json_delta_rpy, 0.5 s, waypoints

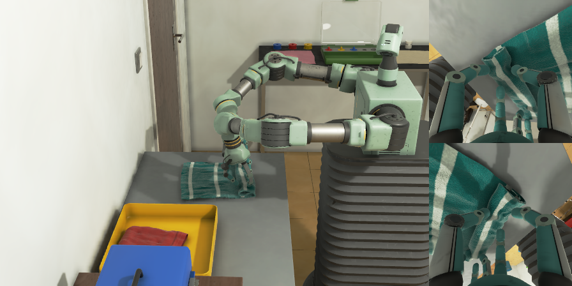R 528 -89 850, -25 -3 -97, -96 -8 25, 45, tips 0 -30 147, 27 15 146, -27 15 146. L 511 70 851, -25 -2 -97, 96 9 -25, 45, tips 0 31 146, 27 -15 146, -27 -15 146. Base. Camera 445 1838 1891, 9 -89 -45, -100 -8 -2

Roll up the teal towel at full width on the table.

{"right": {"position": {"x": -15.6, "y": -4.3, "z": 14.1}, "rotation": {"roll": 1.4, "pitch": -14.1, "yaw": -0.1}, "thumb": {"thumb_x": 0.0, "thumb_y": -0.1, "thumb_z": -0.1}, "index": {"index_x": 0.3, "index_y": 0.1, "index_z": 0.2}, "middle": {"middle_x": -0.6, "middle_y": 0.2, "middle_z": 0.1}}, "left": {"position": {"x": -16.1, "y": 0.8, "z": 14.0}, "rotation": {"roll": 1.1, "pitch": -13.8, "yaw": -0.2}, "thumb": {"thumb_x": 0.0, "thumb_y": -0.2, "thumb_z": 0.0}, "index": {"index_x": 0.4, "index_y": -0.1, "index_z": 0.3}, "middle": {"middle_x": 0.2, "middle_y": -0.1, "middle_z": 0.0}}}
